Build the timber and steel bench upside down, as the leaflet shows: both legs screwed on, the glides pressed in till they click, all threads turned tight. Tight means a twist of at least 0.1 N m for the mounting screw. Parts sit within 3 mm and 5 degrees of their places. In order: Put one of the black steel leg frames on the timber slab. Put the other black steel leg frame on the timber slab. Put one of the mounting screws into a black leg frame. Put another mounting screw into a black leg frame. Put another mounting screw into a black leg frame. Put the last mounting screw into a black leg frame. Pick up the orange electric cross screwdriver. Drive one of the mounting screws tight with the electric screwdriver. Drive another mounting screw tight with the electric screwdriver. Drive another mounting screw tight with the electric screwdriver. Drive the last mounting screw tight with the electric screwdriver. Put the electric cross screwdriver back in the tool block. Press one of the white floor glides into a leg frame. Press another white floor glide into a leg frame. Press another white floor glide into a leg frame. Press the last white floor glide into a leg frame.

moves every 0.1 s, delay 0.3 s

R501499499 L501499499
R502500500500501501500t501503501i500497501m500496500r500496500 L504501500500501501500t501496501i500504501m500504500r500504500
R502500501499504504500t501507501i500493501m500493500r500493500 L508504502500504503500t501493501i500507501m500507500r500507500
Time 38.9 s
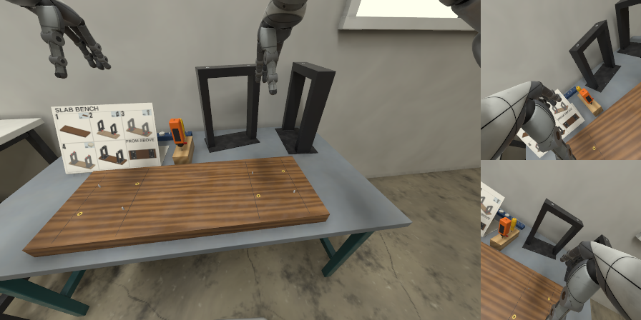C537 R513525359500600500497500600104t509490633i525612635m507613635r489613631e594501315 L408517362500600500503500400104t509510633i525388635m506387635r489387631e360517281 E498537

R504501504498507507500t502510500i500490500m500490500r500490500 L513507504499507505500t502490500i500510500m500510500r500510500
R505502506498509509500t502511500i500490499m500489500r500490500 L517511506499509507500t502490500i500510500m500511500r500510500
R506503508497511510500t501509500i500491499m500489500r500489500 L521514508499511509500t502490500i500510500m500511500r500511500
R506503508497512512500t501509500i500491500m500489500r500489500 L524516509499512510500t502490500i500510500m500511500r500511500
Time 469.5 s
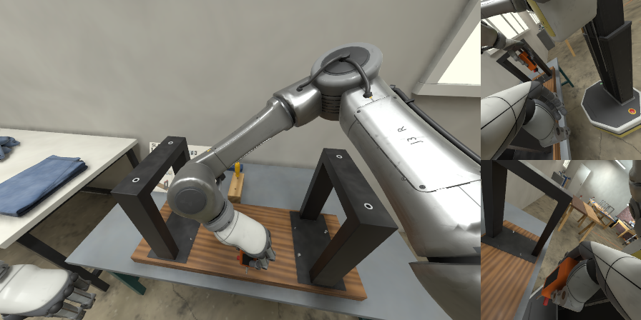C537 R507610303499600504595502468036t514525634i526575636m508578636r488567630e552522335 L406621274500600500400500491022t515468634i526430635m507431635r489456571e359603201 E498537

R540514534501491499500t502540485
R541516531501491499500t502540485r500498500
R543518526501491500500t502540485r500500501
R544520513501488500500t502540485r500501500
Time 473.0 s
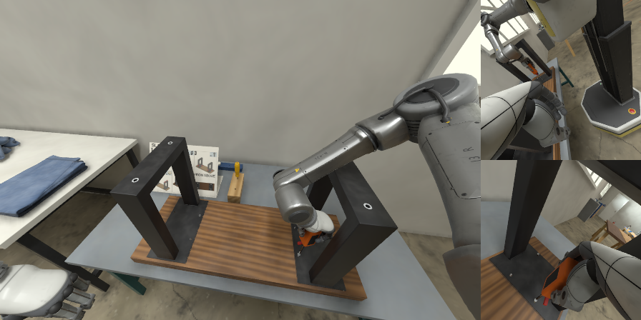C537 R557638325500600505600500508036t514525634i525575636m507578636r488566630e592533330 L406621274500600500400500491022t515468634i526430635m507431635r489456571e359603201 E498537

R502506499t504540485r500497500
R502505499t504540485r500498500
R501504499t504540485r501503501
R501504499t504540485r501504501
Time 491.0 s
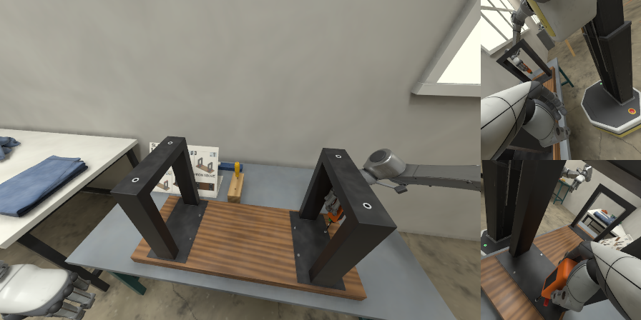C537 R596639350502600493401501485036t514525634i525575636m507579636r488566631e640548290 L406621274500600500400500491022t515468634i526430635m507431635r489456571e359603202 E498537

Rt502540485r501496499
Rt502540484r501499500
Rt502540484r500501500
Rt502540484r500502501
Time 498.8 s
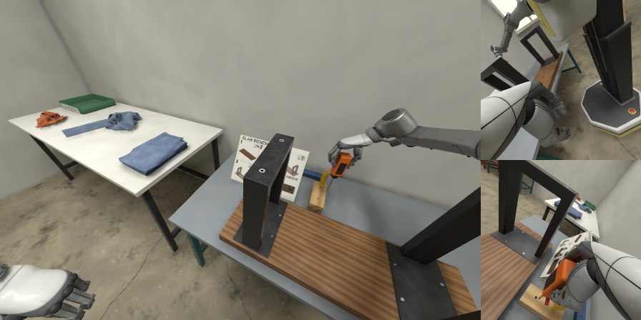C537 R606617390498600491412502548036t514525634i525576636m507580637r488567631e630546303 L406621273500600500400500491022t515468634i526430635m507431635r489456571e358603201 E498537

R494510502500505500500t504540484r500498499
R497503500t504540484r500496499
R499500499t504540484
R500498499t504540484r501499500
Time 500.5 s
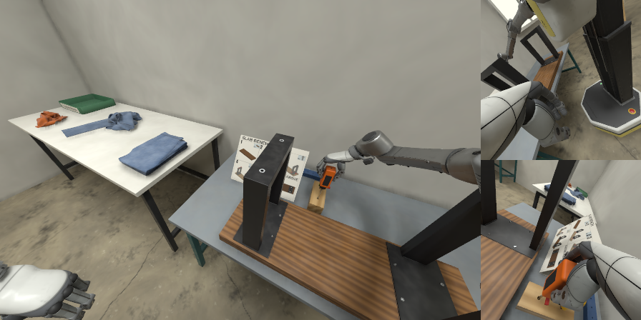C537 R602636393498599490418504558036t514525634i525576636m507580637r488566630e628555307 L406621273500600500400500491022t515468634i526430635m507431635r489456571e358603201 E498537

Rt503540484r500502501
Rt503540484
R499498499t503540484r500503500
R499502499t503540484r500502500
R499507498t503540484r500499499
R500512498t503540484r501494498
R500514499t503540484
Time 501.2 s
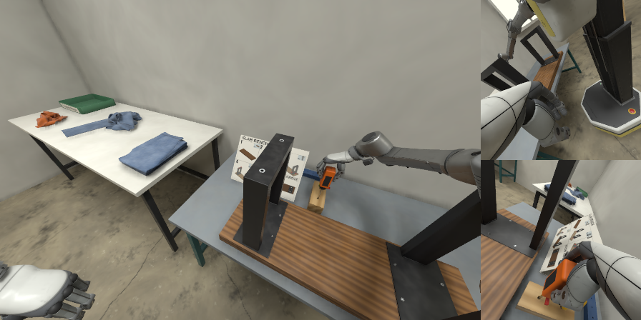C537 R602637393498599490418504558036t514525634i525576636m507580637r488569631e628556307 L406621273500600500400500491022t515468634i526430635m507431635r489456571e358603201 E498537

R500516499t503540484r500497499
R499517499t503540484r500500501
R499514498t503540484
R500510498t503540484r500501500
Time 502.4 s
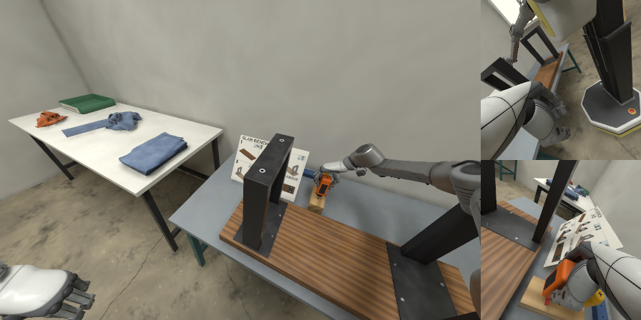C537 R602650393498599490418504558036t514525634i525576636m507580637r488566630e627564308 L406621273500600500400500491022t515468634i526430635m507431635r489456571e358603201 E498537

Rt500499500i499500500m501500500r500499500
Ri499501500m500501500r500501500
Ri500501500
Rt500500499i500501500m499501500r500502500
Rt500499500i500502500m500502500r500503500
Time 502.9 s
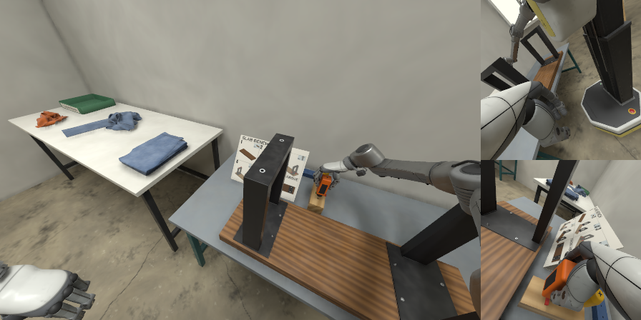C537 R602650393498599490418504558040t514523634i525577636m507581637r488567630e627564308 L406621273500600500400500491022t515468634i526430635m507431635r489456571e359603201 E498537

Rt499494500i500505500m500505499r500508500
Rt499493500i500507499m500506498r500516501
Rt499492500i500508499m500507498r500517501
Rt499492500i499509499m500508499r500515501
Rt499492500i499508500m500507500r500511500
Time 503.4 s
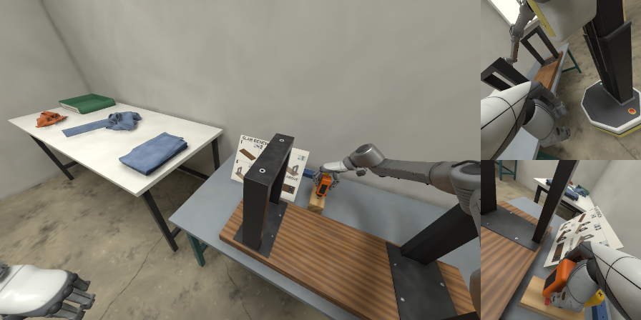C537 R602650393498599490418504558048t513519634i525581636m507585637r488573630e627564308 L406621273500600500400500491022t515468634i526430635m507431635r489456571e358603201 E498537

Rt499495500m500504500
Rm500501500
Rm500498500
hold
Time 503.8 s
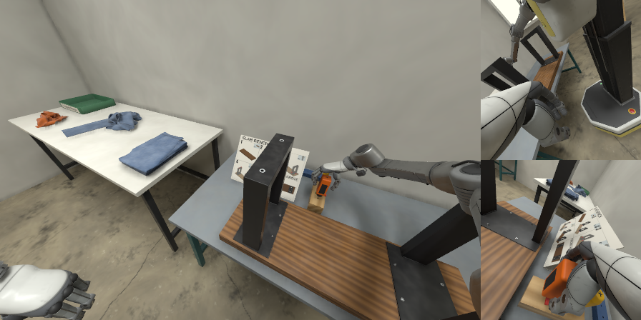C537 R602650393498599490418504558067t512510634i525592635m507595635r488592631e627564308 L406621273500600500400500491022t515468634i526430635m507431635r489456571e358603201 E498537

hold
R499491499 Lt500503500i500497500m500497500
R499481498 Lt499506500i500494500m500493500
R500470498 Lt498509500i500491500m500490500
R500462499 Lt498510500i500490500m500490500
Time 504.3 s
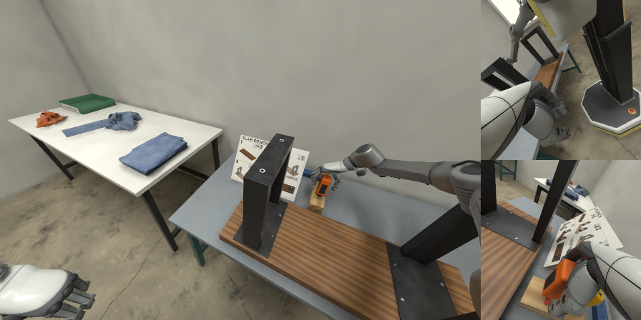C537 R602649393498599490418504558069t512508634i524593635m507593635r488594631e627563308 L406621273500600500400500491023t515469634i526430635m507430635r489456571e358603201 E498537

R500453498 L498500500500501500500
R501449496e504468494 L495503503501503501500
R503458491 L486509512502509503500
R504470486500499499500 L477515520504515504500e486487521
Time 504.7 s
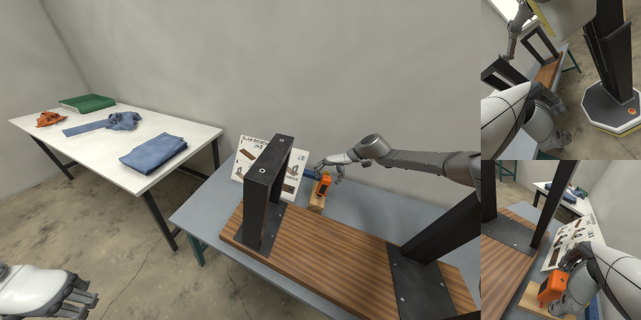C537 R602633393498600490418504558069t512508634i524593635m507593635r488594631e629554306 L405621274500600500400500491045t514480634i526419635m507419635r489456571e358603201 E498537

R505481484 L471517525504518505500e481479523
R505484484500499499500 L470517524504518506500e484482526
R505486483 L470516524504518506500e487485527
R505486483501499499500 L469515523503518506500e485476526
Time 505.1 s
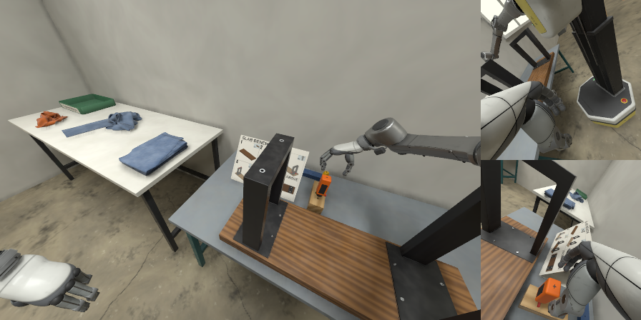C537 R603620388500600491418505557069t512508634i524593635m507593635r488594631e633543300 L397627282495600504401495511047t513481634i526418635m507418635r489456571e354598209 E498537

R504486483 L468514522503519506500e486475526
R504487483 L468513521502519505500e488477527
R504487483500500500500 L468512520501519505500e489476527
R503487483501500500500 L467511520501519505500e492481528
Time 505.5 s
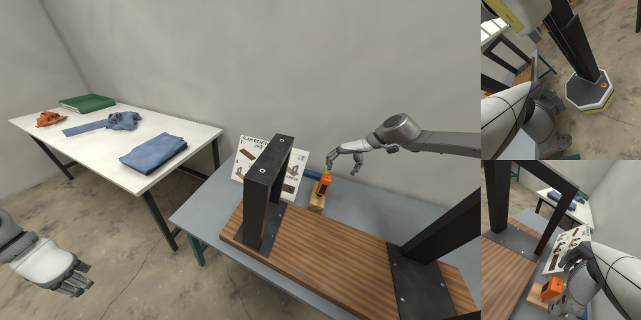C537 R605614381502600492418506556069t512508634i524593635m507593635r488594631e637538292 L383634292490599511408486537047t513481634i526418635m507418635r489456571e348590219 E498537

R502487482 L467510520501519505500e493480528
R502487482501499500500 L467509519501519504500e495483528
R503487483 L467508518501519504500e497487527
R503488483 L467507518500519504500e498487526
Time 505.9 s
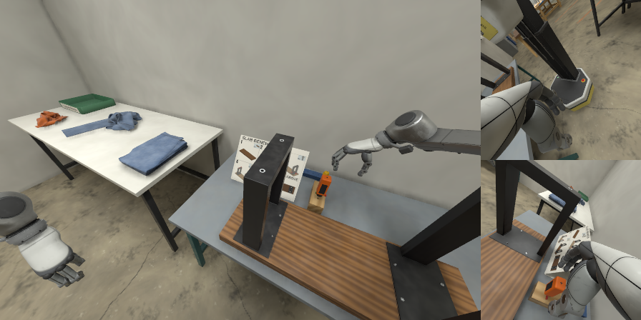C537 R607609374502600494418505556069t512508634i524593635m507593635r488594631e640534285 L369640302487598515423481561047t513481634i526418635m507418635r489456571e344581231 E498537

R502488483500500500500 L467506518499519504500e500493527
R501488482501500500500 L467505518499519504500e501494526
R501488481501500500500 L468506517499519504500e501491525
R502487481501500500500 L468504516500519504500e502496523
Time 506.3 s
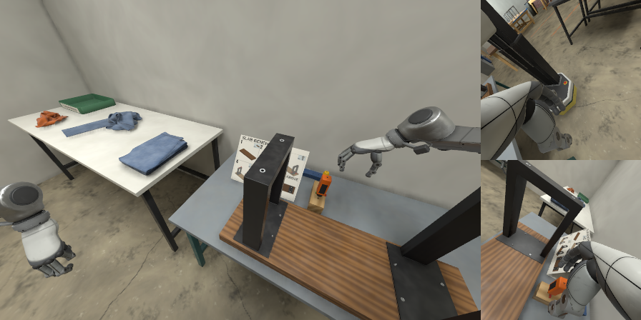C537 R608604367503600495417505556069t512508634i524593635m507593635r488594631e643532277 L354643310488598518445478580047t513481634i526418635m507418635r489456571e343576242 E498537

R502487482 L468503516499519504500
R501488482501500501500 L469502515499519503500
R500489481 L469501516499519503500
R501488481 L469500515498519503500
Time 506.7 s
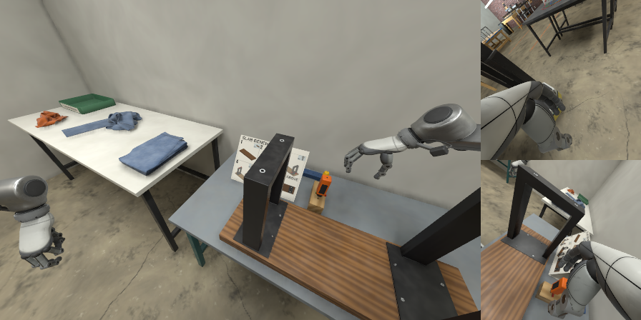C537 R608599360503600497417504556069t512508634i524593635m507593635r488594631e645529268 L340646317489598519470478593047t513481634i526418635m507418635r489456571e344574252 E498537

R501487481501499500500 L470499515498520503500
R500487481501500501500 L471498515499520503500
R500487479501500501500 L471497514499519503500
R501487478 L472496514498519502500
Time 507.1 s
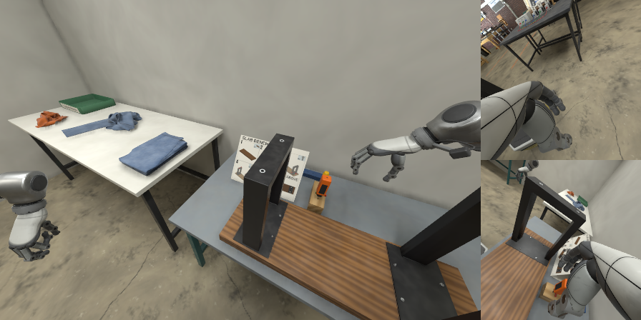C537 R608594352503600498417503556069t512508634i524593635m507593635r488594631e647528259 L326646324492598519499481598047t513481634i526418635m507418635r489456571e346574260 E498537

R501486478501500501500 L473494514498520502500
R500486479 L475493514498520502500
R500486478500500501500 L476491514498519502500
R500485477500500501500 L477490514498519502500
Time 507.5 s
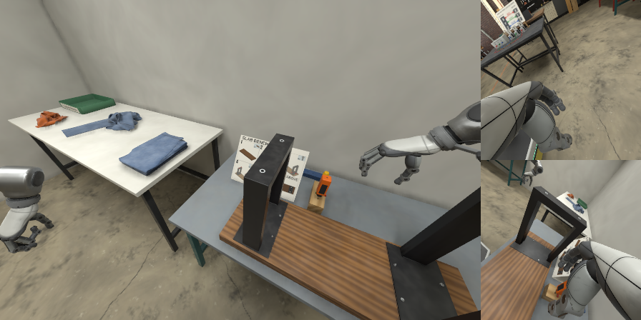C537 R608588344502600500417501556069t512508634i524593635m507593635r488594631e648527249 L314644330496598517527484595047t513481634i526418635m507418635r489456571e347572267 E498537

R500484475 L479487514498519502500
R500483473500500501500 L482485513498520501500
R501482472e499505474 L485481514497520501500
R501481470500500501500e498506475 L489478514497519501500
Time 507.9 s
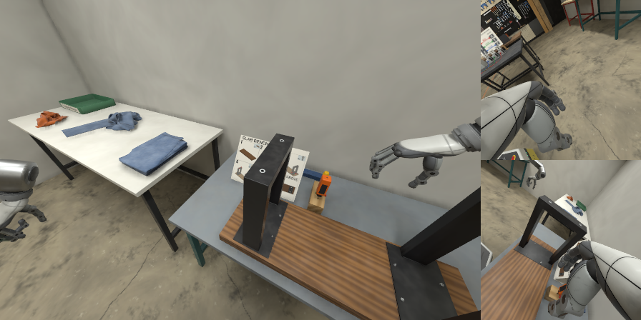C537 R608582334501600501417500556069t512508634i524593635m507593635r488594631e648527239 L303640336499599514553489584047t513481634i526418635m507418635r489456571e349569272 E498537

R501478467e497506471 L495472515496519501500
R502476464499500501500e496506470 L501467515496518502500
R503476465 L509465513496515502500
R503478469498500501500 L515466511496512502500
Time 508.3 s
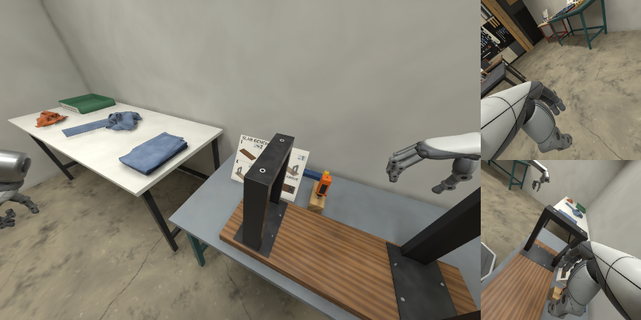C537 R608574322500600502417499556069t512508634i524593635m507593635r488594631e646529226 L298630341503600508575493566047t513481634i526418635m507418635r489456571e349564275 E498537

R503483477 L514473508496508502500
R502489485 L510482506497505501500
R500494492 L506492503
R500498497499500500500
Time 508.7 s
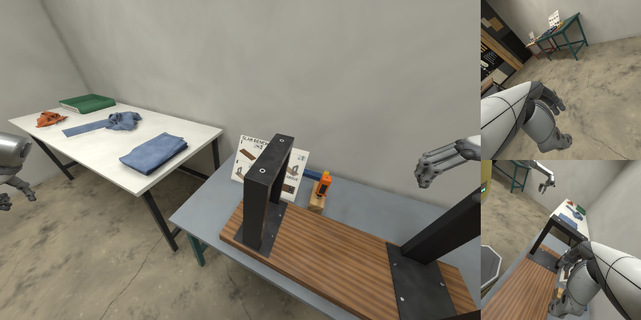C537 R609565309500600501418499557069t512508634i524593635m507593635r488594631e644532215 L302617346500600501586499551047t513481634i526418635m507418635r489456571e349558276 E498537

L501499499
hold
hold
hold
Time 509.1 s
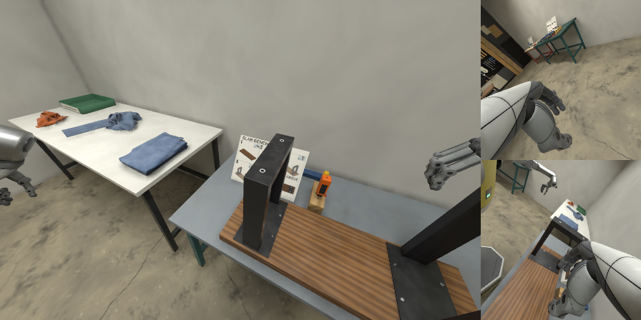C537 R609563307500600500417500556069t512508634i524593635m507593635r488594631e644532214 L304615347500600500587500550047t513481634i526418635m507418635r489456571e349557276 E498537

hold
R501500498
hold
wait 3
Le500491501
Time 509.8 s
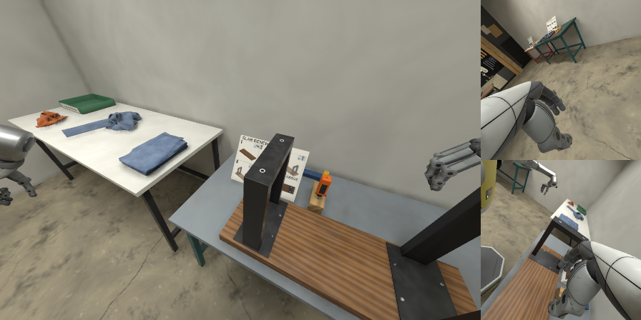C537 R609564307500600500417500556069t512508634i524593635m507593635r488594631e644532214 L304615347500600500587500550047t513481634i526418635m507418635r489456571e349557276 E498537

Le501484502
Le501481503
Re500500503 Le503471506
Le505466507
L499496496e504472506
Le504481506
Le504486507
Le505486506
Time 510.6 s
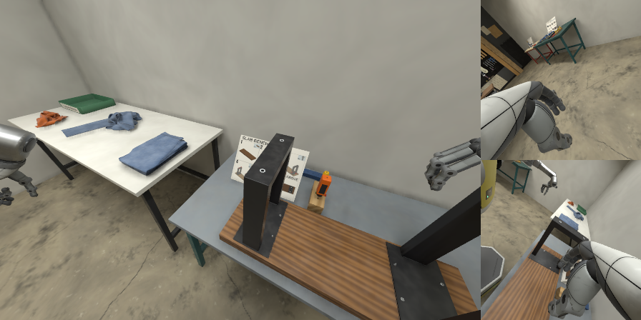C537 R609564307500600500417500556069t512508634i524593635m507593635r488594631e643531213 L304615347500600500587500550047t513481634i526418635m507418635r489457571e351547278 E498537

Le505487507
Le505489506
hold
hold
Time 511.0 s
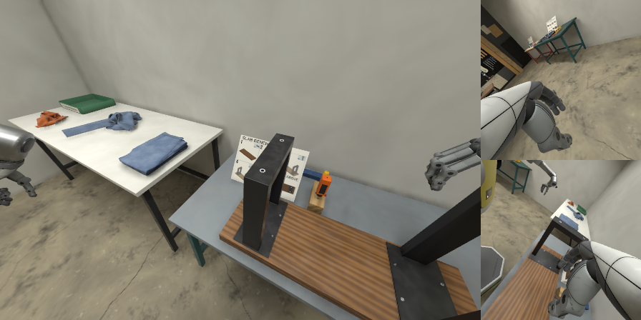C537 R609563307500600500417500557069t512508634i524593635m507593635r488594631e644531214 L304615347500600500587500550047t513481634i526418635m507418635r489457571e352541280 E498537

hold
hold
L500499499 B500501498
B501503493
B502505486
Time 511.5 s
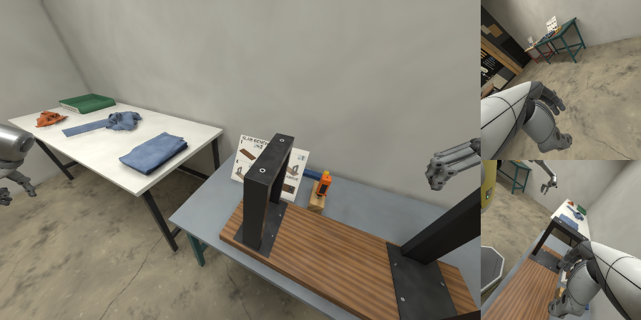C537 R609563307500600500417500556069t512508634i524593635m507593635r488594631e644531214 L304615347500600500587500550047t513481634i526418635m507418635r489457571e353539280 E498537

B503508478
B504511470
B505513463
B506515457
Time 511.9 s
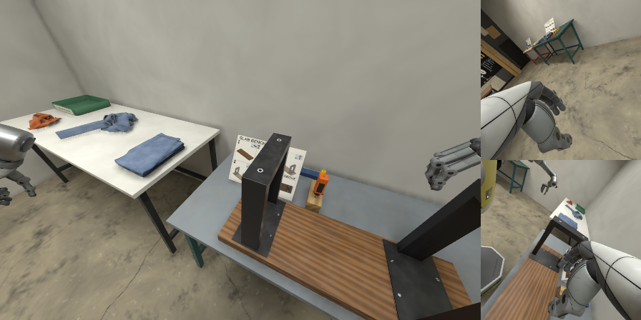C537 R609563307500600500417500556069t512508634i524593635m507593635r488594631e643531214 L303614347500600500587500550047t513481634i526418635m507418635r489457571e353539281 E498537

B507517451
B508520444
B508522439
B509523434
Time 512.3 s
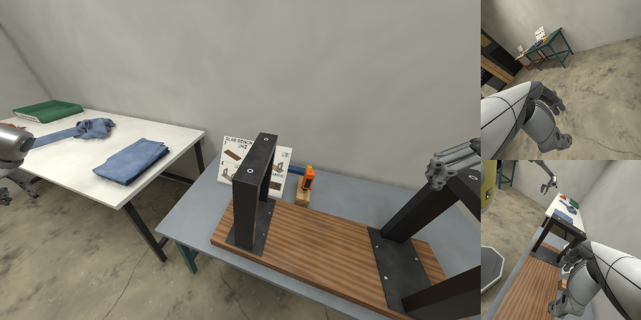C537 R609563307500600500417500556069t512508634i524593635m507593635r488594631e643531214 L304614347500600500587500550047t513481634i526418635m507418635r489457571e353539281 E498537

B510525429
B511526425
B512527422
B512528419
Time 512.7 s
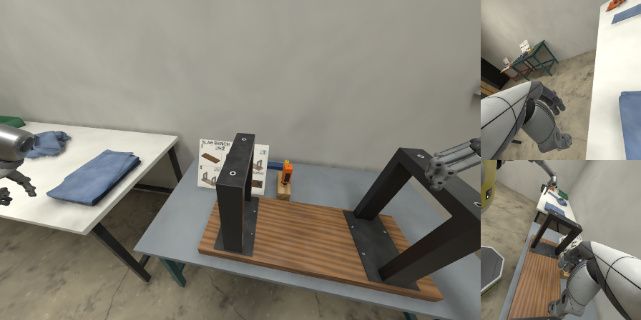C537 R609563307500600500417500556069t512508634i524593635m507593635r488594631e644532214 L304614347500600500587500550047t513481634i526418635m507418635r489457571e353539281 E498537

B512529417
B513529416
B513530415
B513530415
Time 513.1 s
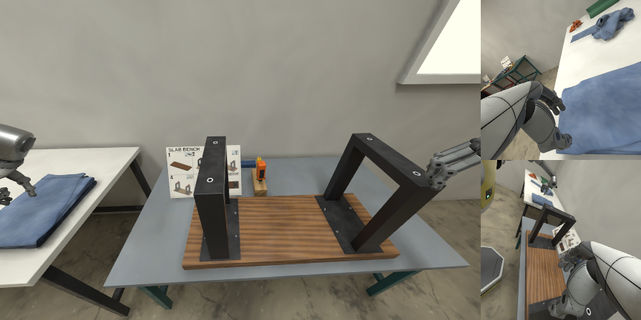C537 R609563307500600500417500557069t512508634i524593635m507593635r488594631e644531214 L304615347500600500587500550047t513481634i526418635m507418635r489457571e353539281 E498537

B513530415
B512529416
B512528419
B512527422
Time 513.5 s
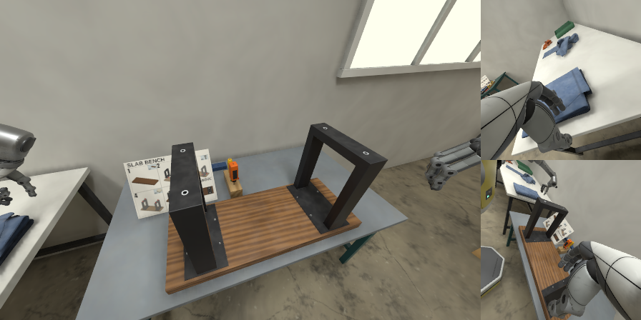C537 R609563307500600500417500557069t512508634i524593635m507593635r488594631e644531214 L304615347500600500587500550047t513481634i526418635m507418635r489457571e353539281 E498537

B511526425
B510525428
B510524433
B509522438
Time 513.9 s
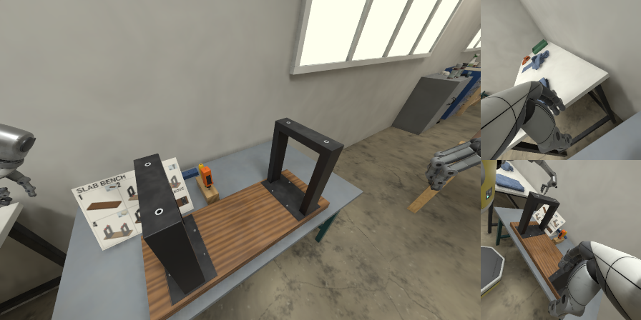C537 R609563307500600500417500556069t512508634i524593635m507593635r488594631e644532214 L304615347500600500587500550047t513481634i526418635m507418635r489457571e353539281 E498537

B508520443
B507518449
B506516455
B505513462
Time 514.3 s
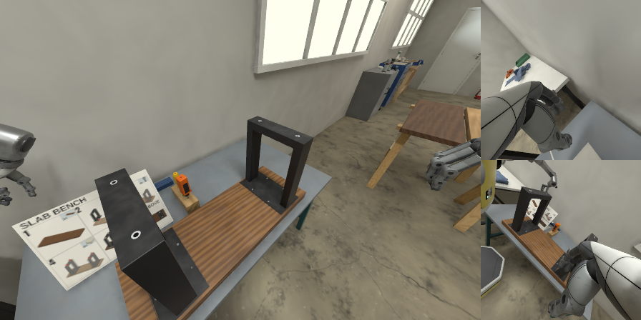C537 R609563307500600500417500556069t512508634i524593635m507593635r488594631e644531214 L304615347500600500587500550047t513481634i526418635m507418635r489457571e353539281 E498537

B504511469
B503508477
B502506484
B501503491
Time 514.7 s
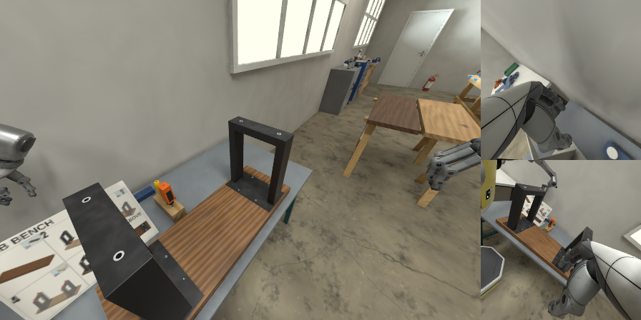C537 R609563307500600500417500557069t512508634i524593635m507593635r488594631e644532213 L304615347500600500587500550047t513481634i526418635m507418635r489457571e353539280 E498537

hold
hold
hold
hold
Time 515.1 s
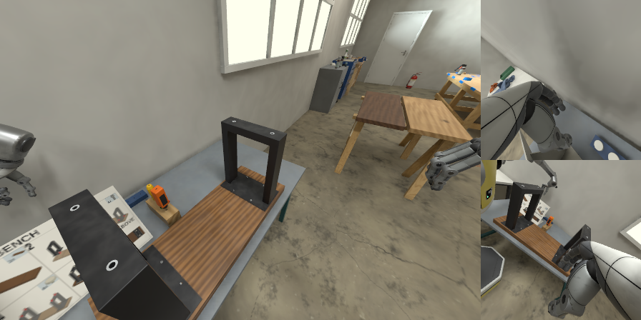C537 R609563307500600500417500556069t512508634i524593635m507593635r488594631e644532213 L304615347500600500587500550047t513481634i526418635m507418635r489457571e353539280 E498537

hold
E508499
E531495
E564490
E597485
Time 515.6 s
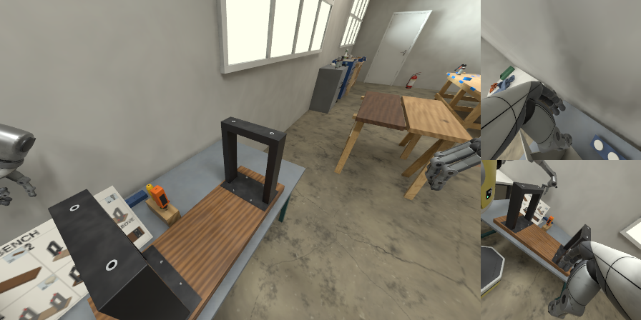C537 R609563307500600500418500557069t512508634i524593635m507593635r488594631e644531213 L304615347500600500587500550047t513481634i526418635m507418635r489457571e353539281 E498537

E620481
E627480
E618481
E593486
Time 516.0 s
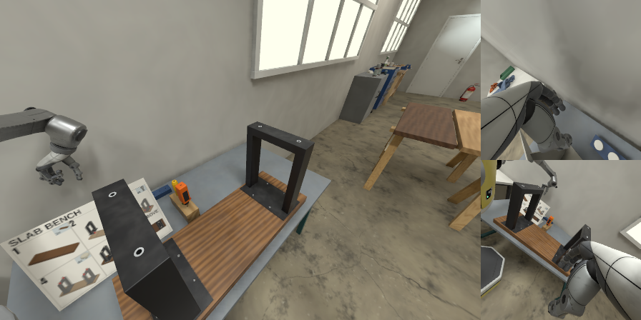C535 R625564273500600500436500577069t512508634i524593635m507593635r488594631e633532174 L343615396500600500597500524047t513481634i526418635m507418635r489457571e372540318 E514535

E557491
hold
hold
hold
